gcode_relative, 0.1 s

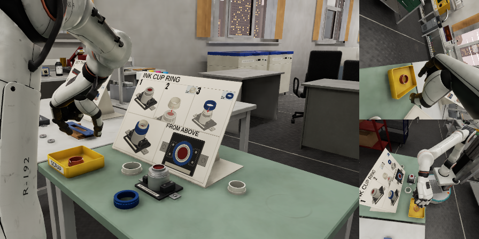R 551 417 118, 41 16 -90, -37 93 0, 42, tips 21 23 176, 22 110 178, 9 62 105, -14 57 94, -30 56 85. Camera -11 -232 371, 84 48 -26, 50 -87 1

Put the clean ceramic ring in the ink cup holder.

G91 G1 X4.5 Y-22.8 Z0.5 A-0.1 B0.0 C-0.7 S41.8
